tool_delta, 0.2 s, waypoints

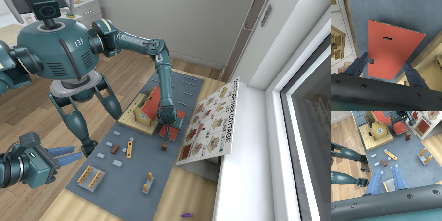R -253 429 188, 41 70 58, 82 -1 -57, 26. L 63 636 444, 16 91 39, -93 0 37, 83. Base. Camera 679, 4 76 65, 100 -5 0

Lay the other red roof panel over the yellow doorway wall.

R500500500 L487502471500500500490 B500500500
